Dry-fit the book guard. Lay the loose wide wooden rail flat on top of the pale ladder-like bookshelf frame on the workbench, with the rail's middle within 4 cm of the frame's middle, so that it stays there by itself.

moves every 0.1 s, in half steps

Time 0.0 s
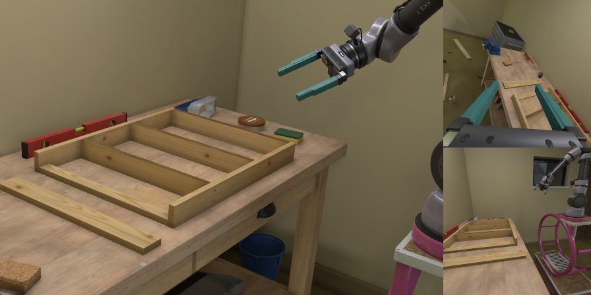C521 R544589584413542473457462582080e639502537

R503498500
R490506500500502500500
R467518500498506499500
R444532500496510499500
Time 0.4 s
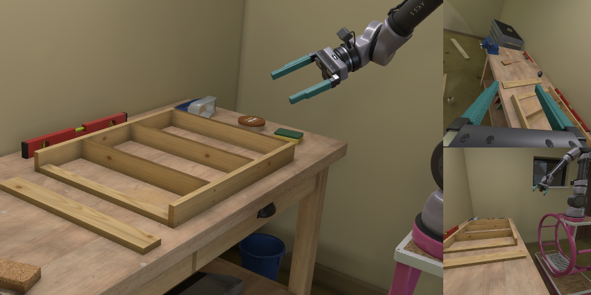C521 R539592584413542476459464584080e638502539

R429540501494514498500
R420548502494518495500
R415550503494520495500
R415550503492522497500
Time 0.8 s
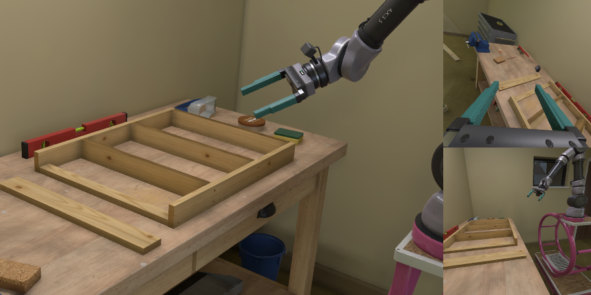C521 R521603585411544485470469590080e627503549

R414552504491526495500
R414552504491528495500
R416552504491528495500
R416552504489528494500
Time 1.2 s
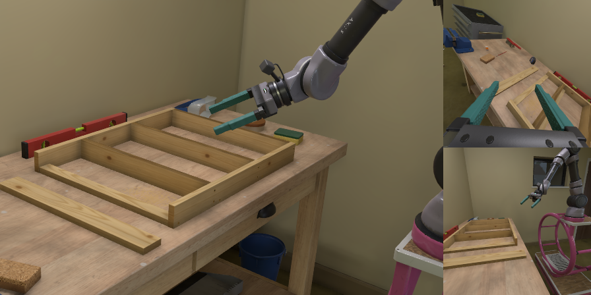C521 R501615586411546499487477597080e611507558

R416554504490530493500e417530519
R416554504490532493500
R418554505489532494500
R426550504491528495500
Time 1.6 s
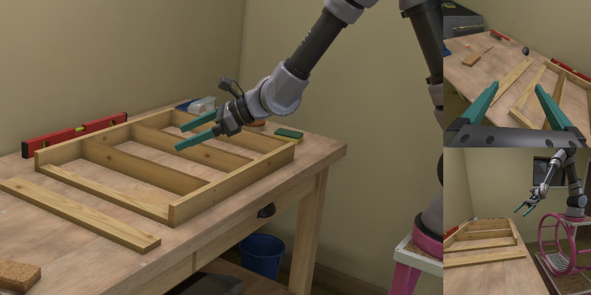C521 R482628586416552515508486599080e592514560

R441542505492522497500e423534469
R450534507492520497500e429532448
R448536505494520495500e422538420
R444540505494522495500e416550400
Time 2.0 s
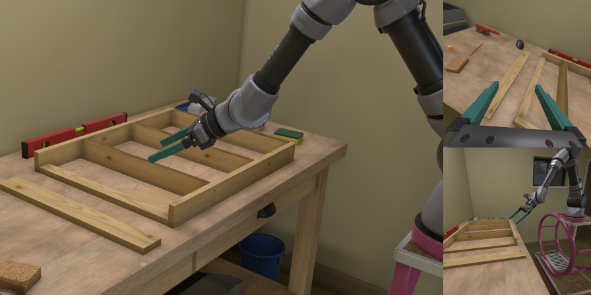C521 R470637588421556524523491597080e575522549

R439540504492522497500e416562395
R434546504492524497500e417576398
R425554506494526495500e417590408
R422560506494526495500e422598428
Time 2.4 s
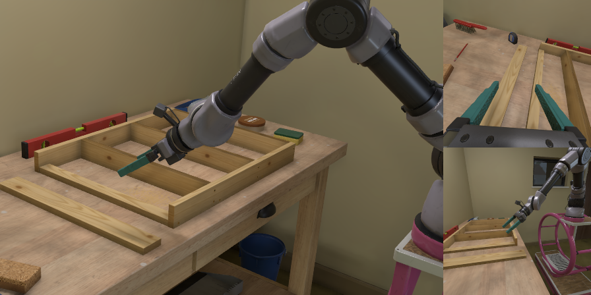C521 R454649589428560534540496592080e557538529

R424562507492524497500e429600451
R427564510492522497500e437598474
R430566509492520497500e443596492
R437564513495514496500e451590505
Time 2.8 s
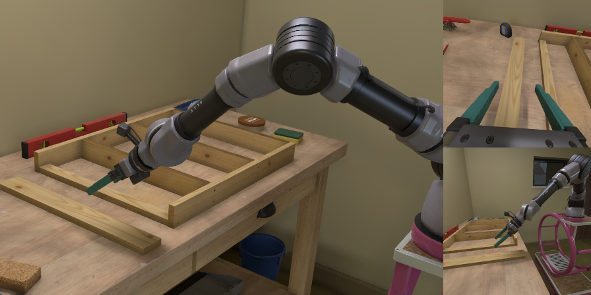C521 R439662590435564541552499585080e543559522

R446562511497510498500
R460552510497506500500
R474540508
R488522506
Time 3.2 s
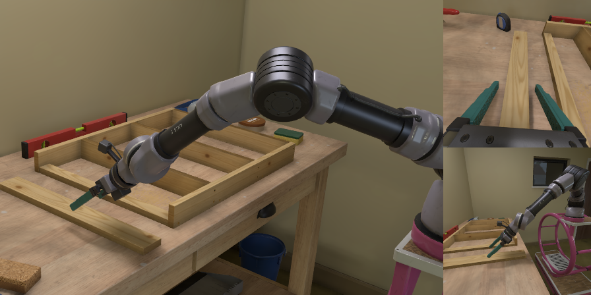C521 R429675592438566542556500583080e536574526

hold
hold
hold
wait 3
R504492501
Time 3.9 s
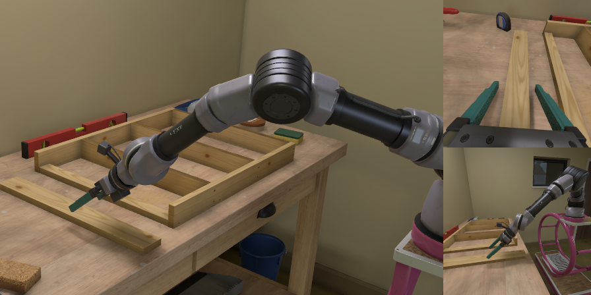C521 R429676592438566542556500583080e535575526

hold
hold
hold
R500500503
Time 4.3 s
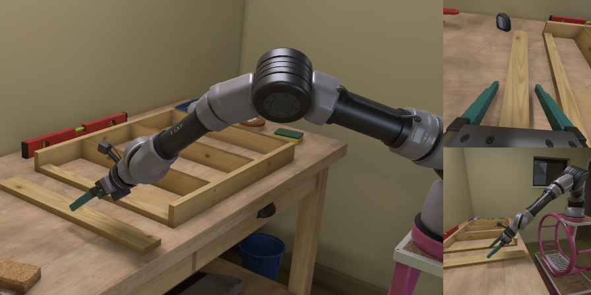C521 R429675593438566542556500583080e536574526

R489512511
R474528521
R466536527
R466536524e483552548
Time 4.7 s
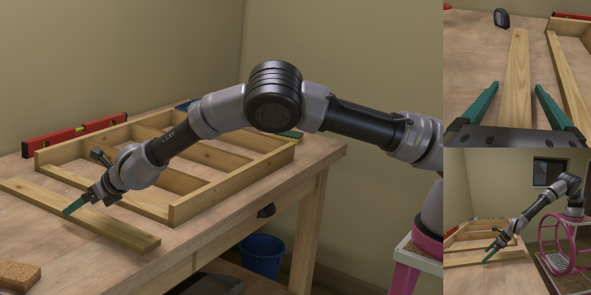C521 R424681596438566542556500583080e533582532

R474526521e489540544
R482516514e493528535
R491506508e497516520
Re500508507
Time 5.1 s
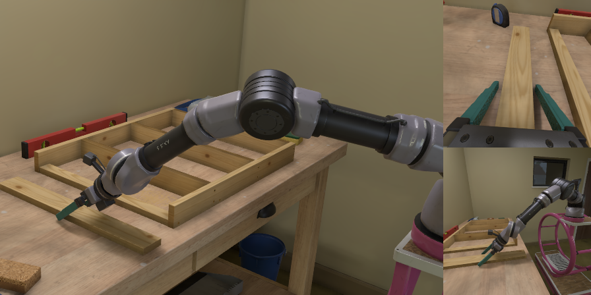C521 R419686600438566542556500583080e531588539

hold
R503496500500500500460
R503496500500500500460
R503496500500500500460
hold
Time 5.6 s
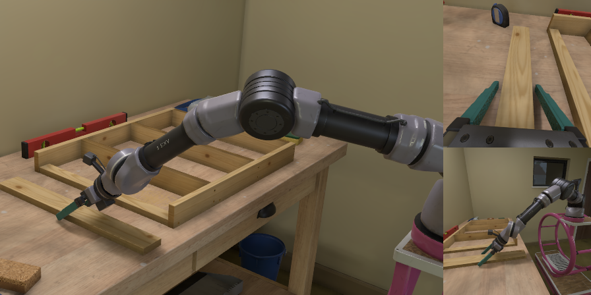C521 R419686600438566542556500583080e531588539

hold
R503496500500500500460
R503494500502500501490
R503482500500500500490
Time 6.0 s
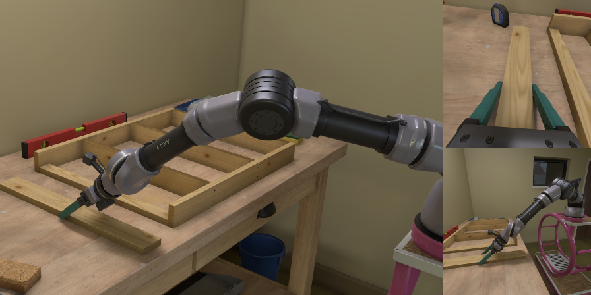C521 R419686600438566543556500583064e531588538

R503466500500500500490
R504450505
R505438504
R510430510
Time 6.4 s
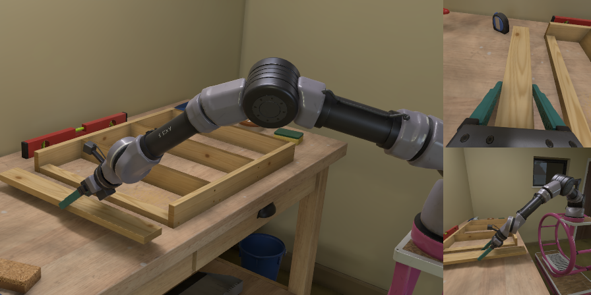C521 R419677600438566543556500583064e533580541

R512426517
R516436522
R516450522
R511472516
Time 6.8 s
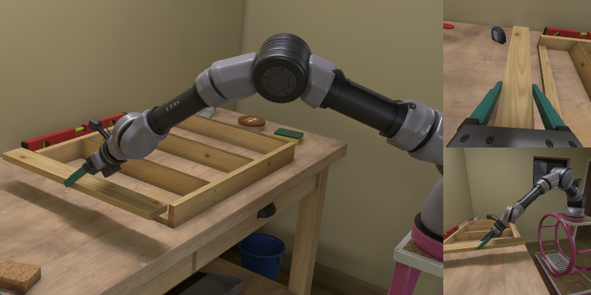C521 R422664604438566543556500583064e537569545

hold
R503496500
hold
R505494504
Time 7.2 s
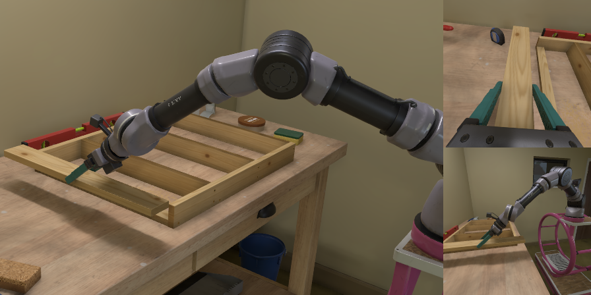C521 R422663605438566543556500583064e537569546

R519492525
R534490551
R545488573
R551486582
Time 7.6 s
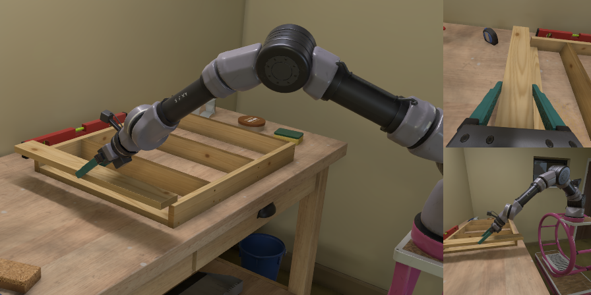C521 R427663613438566543556499583064e539566551

R556484588499502502500
R557486589
R556486591
R556490591
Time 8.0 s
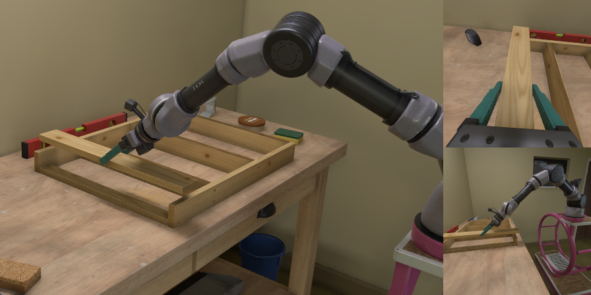C521 R438661632438566543557500582064e544561562

R558490592
R556490591
R556492591
R558494592
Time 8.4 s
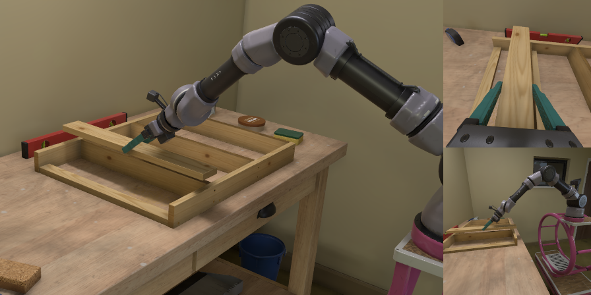C521 R451659655438566543557500582064e551558578

R557496589
R556498588
R555502590
R556508591
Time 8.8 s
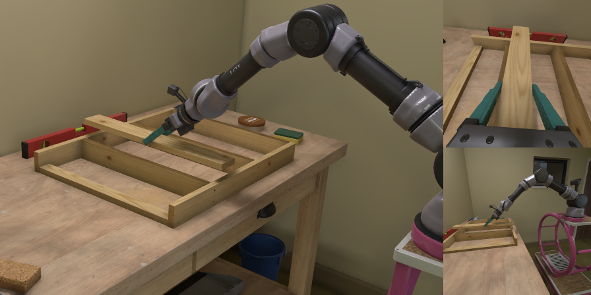C521 R462660672438566543557500582064e562559596

R552514580
R543522568
R532526550e535536557
R524530534e514534534
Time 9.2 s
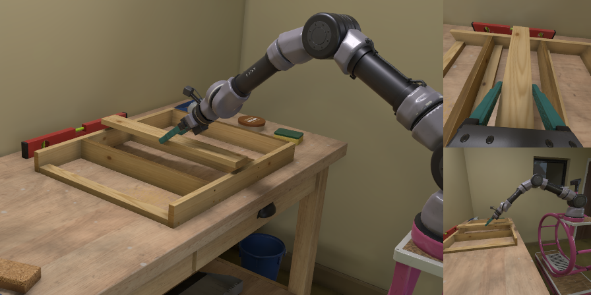C521 R473666690438566543557500582064e572565612

R514524518e493526510
R506518505e485518496
R503506500e490510497
Re496506499
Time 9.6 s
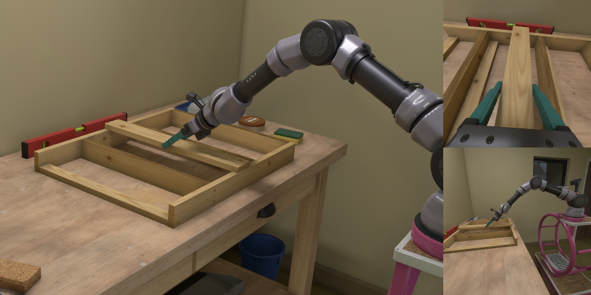C521 R474670692438566543557500582064e571568613

hold
hold
R503500500500500500516
hold
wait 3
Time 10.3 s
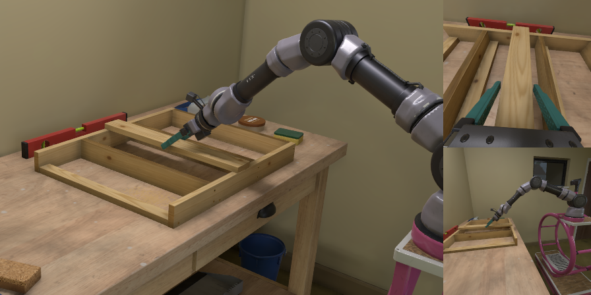C521 R474670692438566543557500582080e571569613

hold
R504486498
R505468496
R510448493e554474529
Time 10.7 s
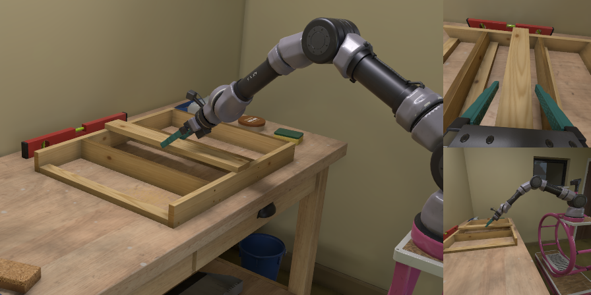C521 R474667692438566543557500582080e573567614

R517432488e572464535
R525424484e567454521
R531424476e553444500
R538430474e545440487
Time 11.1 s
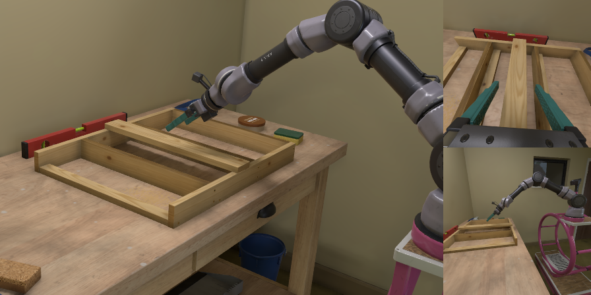C521 R478654690438566543557500582080e586556617

R538436474e539444482
R530456480e528460486
R516480489e515484497
Re505500504
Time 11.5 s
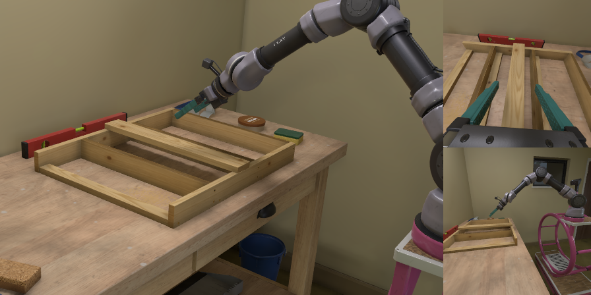C521 R484642685438565543557500582080e592547613

hold
hold
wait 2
R502500497
hold
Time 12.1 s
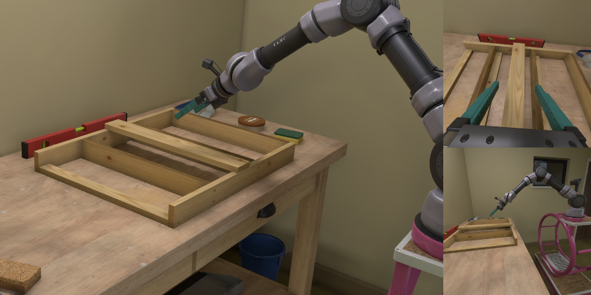C521 R484643685438566543557500582080e592547613

hold
hold
hold
hold
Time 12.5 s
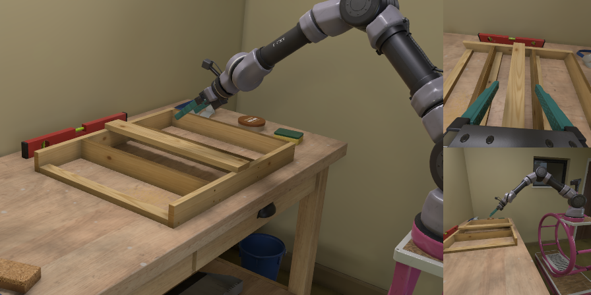C521 R484643685438566543557500582080e591547613

hold
hold
hold
hold
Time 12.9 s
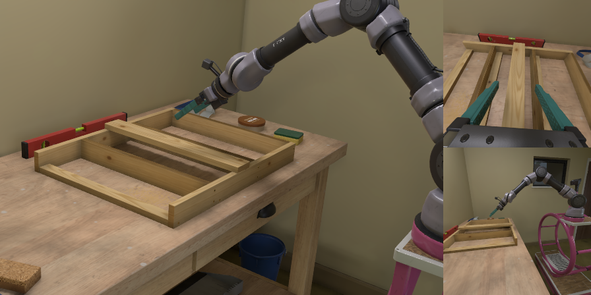C521 R484643685438566543557500582080e591547613

done
